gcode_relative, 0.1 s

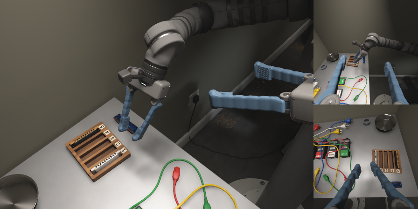R 621 47 163, 39 41 -82, 74 -67 1, 32. L 404 144 415, 60 -67 -44, -78 -61 -13, 124. Camera 581 521 805, -4 -66 -75, -100 7 -1

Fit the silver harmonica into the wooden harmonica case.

T1 G91 G1 X17.4 Y5.4 Z-8.0 A-0.9 B0.9 C-3.2 S16.0
